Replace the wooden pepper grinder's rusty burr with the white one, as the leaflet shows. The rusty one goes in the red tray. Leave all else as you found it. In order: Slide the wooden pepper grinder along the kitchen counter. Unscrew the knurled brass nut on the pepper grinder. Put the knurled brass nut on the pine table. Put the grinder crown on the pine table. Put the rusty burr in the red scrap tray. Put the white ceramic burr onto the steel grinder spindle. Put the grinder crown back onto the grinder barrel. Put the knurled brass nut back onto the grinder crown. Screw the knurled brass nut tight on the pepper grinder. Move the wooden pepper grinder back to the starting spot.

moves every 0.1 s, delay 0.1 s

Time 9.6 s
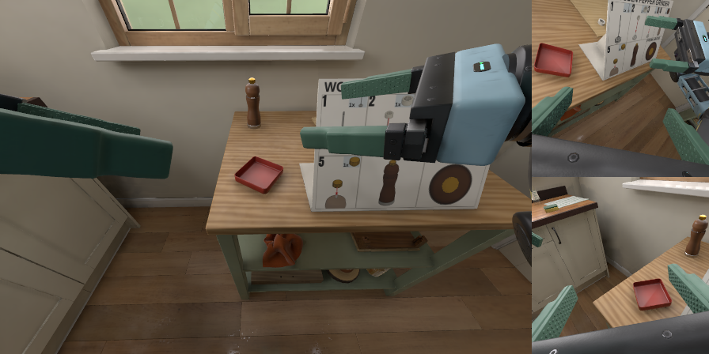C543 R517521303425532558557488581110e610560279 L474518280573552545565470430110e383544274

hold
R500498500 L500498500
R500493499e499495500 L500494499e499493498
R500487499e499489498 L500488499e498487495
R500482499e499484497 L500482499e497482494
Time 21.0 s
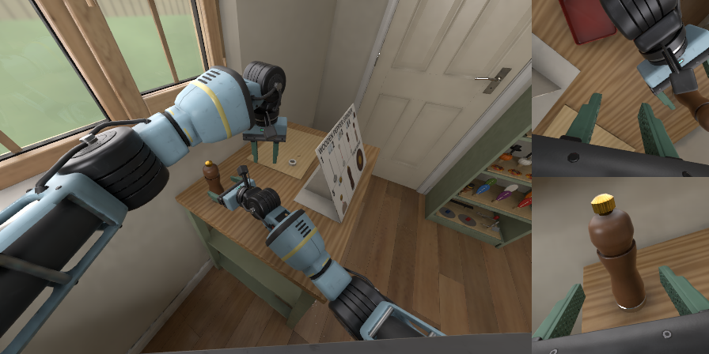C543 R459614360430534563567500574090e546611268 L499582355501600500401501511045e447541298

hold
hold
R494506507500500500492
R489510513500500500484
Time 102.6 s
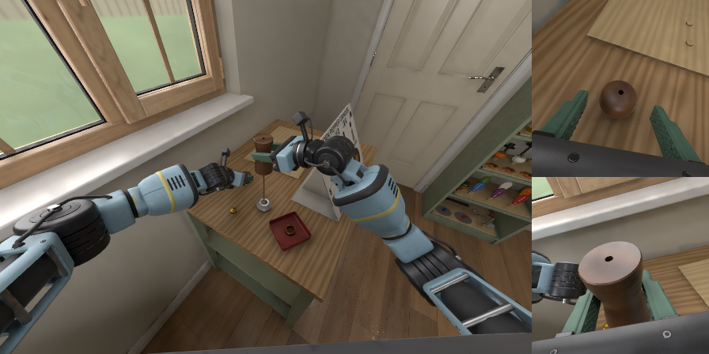C543 R494576358424534555559500581046e583596281 L475625387532562572592500460076e410571290

R500516499 L503513508
R501530499 L505517511500499501495
R501540500 L506515512
R500544500 L505514512500500500495
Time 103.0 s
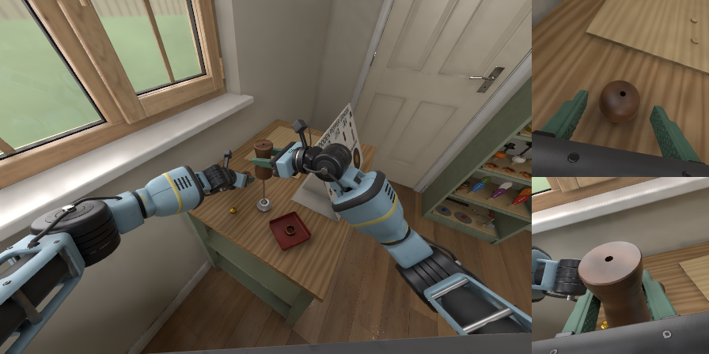C543 R494583358424534555559500581046e583599278 L476629390531562572592500460071e415573291

R500542500 L504513511
R500535500 L503509508
R500528500 L502504504
R500523500
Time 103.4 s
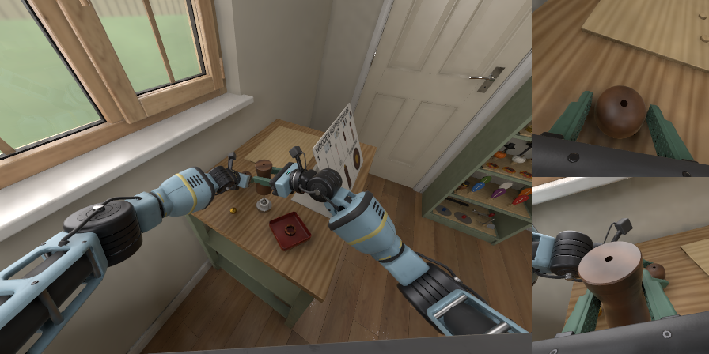C543 R494601358424534555559500581046e584605272 L478635395531562572592500460066e424575292

R500521500 L500499500
R500522500
R500523500
R500517500
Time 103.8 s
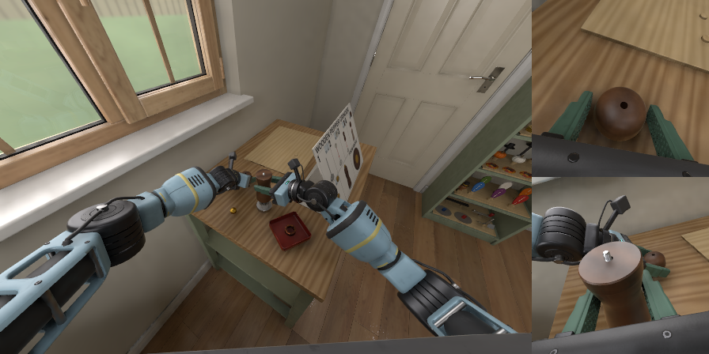C543 R494611358424534555559500581046e583607269 L478635395531562572592500460066e425575293

R501508500
hold
hold
L500500500500500500460
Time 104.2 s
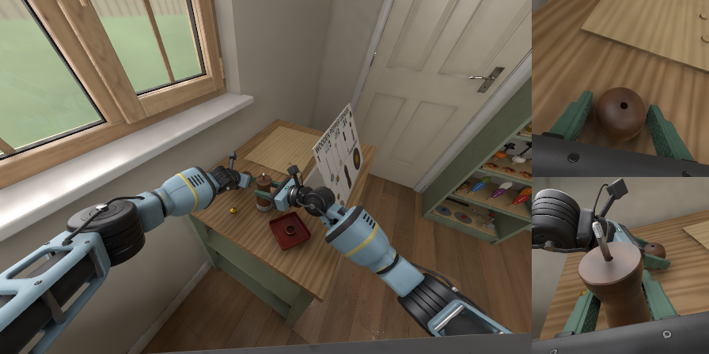C543 R494615358424534555559500581046e583608268 L478635395531562572592500460066e425575293

L500500500500500500460
L500500500500500500460
L500500500500500500490
L500500500500500500490
L500500500500500500490
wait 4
R499503500 L500489499
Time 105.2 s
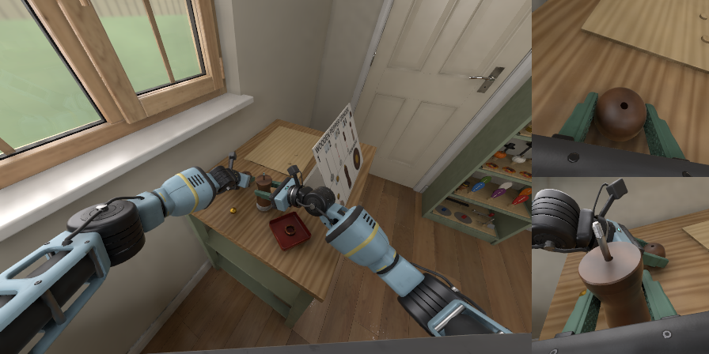C543 R494615358424534555559500581046e583608268 L478635395531562572592500460054e425575293

R499506500 L498478497
R500508499 L493473489500502500500
R500510500 L488473478500504500500e457484494
R500510500 L485472469500506500500
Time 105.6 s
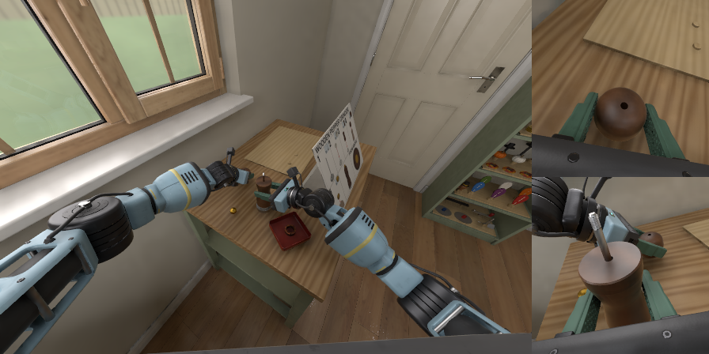C543 R494618358424534555559500581046e583608268 L477627393532562572591500460054e417571292

R500508500 L486472464499507500500
R500506500 L494472461499508500500
L503470461499508500500
L512469463499507500500e478484492
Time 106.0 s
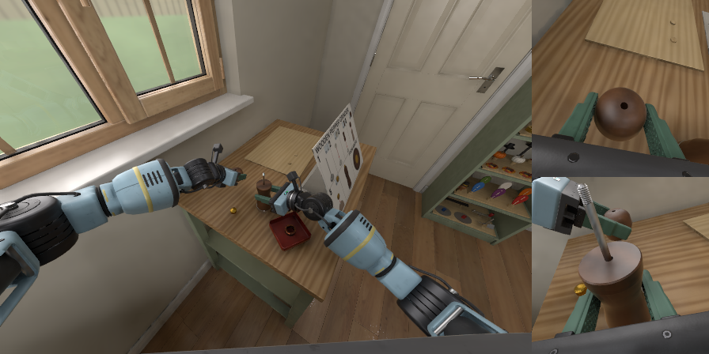C543 R494621358424534555559500581046e583609267 L471615378538562568587500451054e397565287

L519469464499507500500e485484495
L521469465500507500500e490485497
L521469465500507499500e492486498
L521470466500507499500e494486499
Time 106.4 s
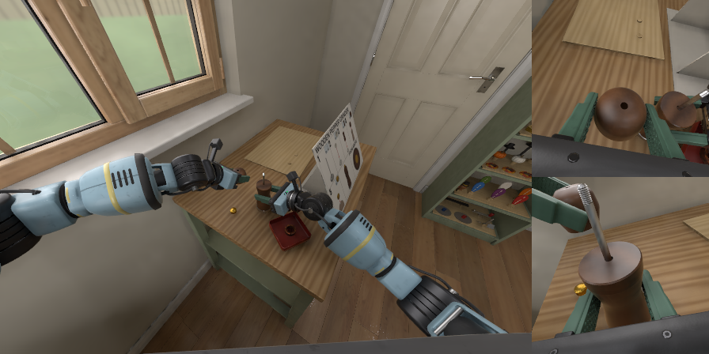C543 R494621358424534555559500581046e583609267 L478601362545562564582501442054e389559284

L520472468500507500500
L516477474500505500500
L512484481499504500500
L507491490
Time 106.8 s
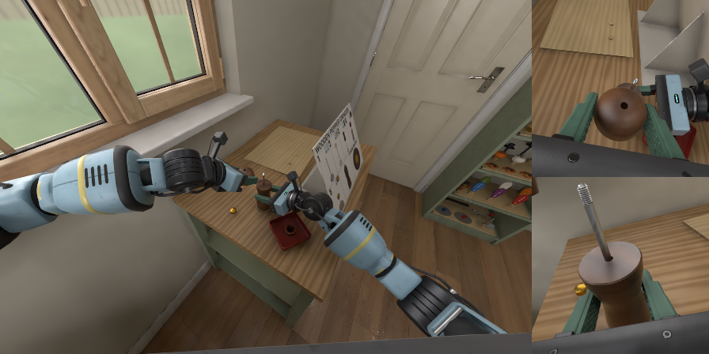C543 R494621358424534555559500581046e583609267 L486589348551562560576500435054e387553284

hold
hold
hold
L507501508
